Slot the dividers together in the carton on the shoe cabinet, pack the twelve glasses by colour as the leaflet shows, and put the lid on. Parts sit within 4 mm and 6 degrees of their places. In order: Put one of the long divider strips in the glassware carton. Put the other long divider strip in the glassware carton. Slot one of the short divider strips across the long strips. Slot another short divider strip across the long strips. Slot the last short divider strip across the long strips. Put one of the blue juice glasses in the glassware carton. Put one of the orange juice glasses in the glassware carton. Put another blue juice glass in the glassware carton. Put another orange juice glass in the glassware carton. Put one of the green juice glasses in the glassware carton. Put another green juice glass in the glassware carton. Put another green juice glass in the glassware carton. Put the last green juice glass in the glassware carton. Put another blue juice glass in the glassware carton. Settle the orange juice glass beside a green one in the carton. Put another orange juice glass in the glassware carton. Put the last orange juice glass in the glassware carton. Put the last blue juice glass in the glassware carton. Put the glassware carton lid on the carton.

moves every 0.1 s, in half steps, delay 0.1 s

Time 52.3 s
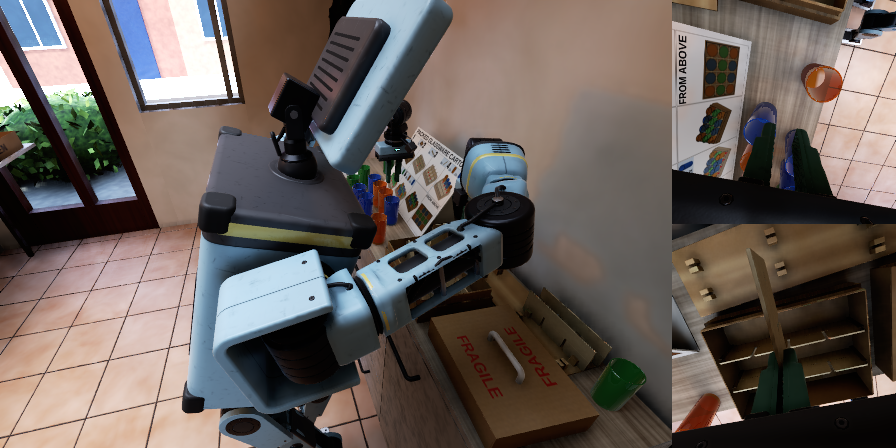C534 R582630428501600500517500402002e563577352 L545624491500600500402500482018e477584524

R457520492503498490500
R448526491502498489500
R447530492502498489500
R455532494
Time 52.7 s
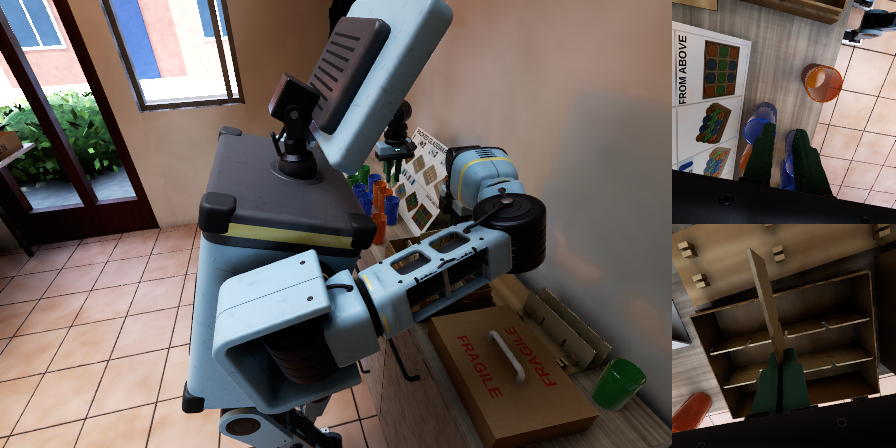C534 R573635427508600502519500402002e565575348 L545624491500600500402500482018e477584524

R466532495
R479532496e501504502
R485530496e501506502
R486522498
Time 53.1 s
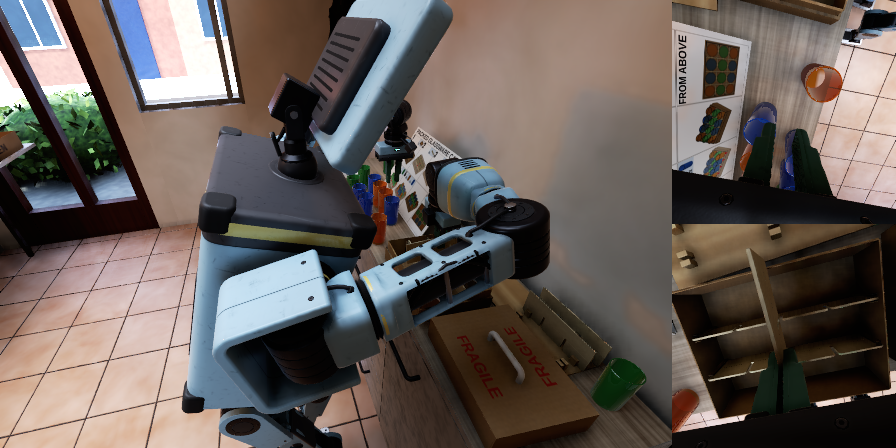C534 R566642425510599502519500402002e565577347 L545624491500600500402500482018e477584524

R488516497
R493516498499500506500
R500520500497498512500
R506526501497500512500
